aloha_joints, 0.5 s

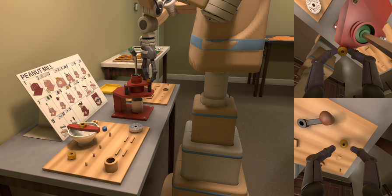R joints 95 40 -131 86 -51 5 -153, 407 -369 65, 1 0 -100, 35 -94 0, 39, tips 0 -28 146, 0 28 147. L joints 115 -13 -119 101 -52 17 -22, 299 12 184, -1 0 -100, 70 -71 0, 22, tips 0 19 146, 0 -20 146. Torso joints 521. Base. Camera 65 969 478, 23 -90 -37, -97 -24 -2
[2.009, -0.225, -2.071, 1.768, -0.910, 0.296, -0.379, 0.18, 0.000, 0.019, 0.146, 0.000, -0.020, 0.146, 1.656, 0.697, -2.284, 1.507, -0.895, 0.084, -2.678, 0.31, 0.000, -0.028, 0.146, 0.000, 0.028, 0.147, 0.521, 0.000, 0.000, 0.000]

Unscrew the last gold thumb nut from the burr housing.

[1.881, -0.170, -1.924, 1.740, -1.121, 0.219, 0.608, 0.04, 0.000, 0.005, 0.140, 0.000, 0.001, 0.139, 1.656, 0.698, -2.284, 1.507, -0.895, 0.084, -2.679, 0.31, 0.000, -0.028, 0.146, 0.000, 0.029, 0.147, 0.521, 0.000, 0.000, 0.000]
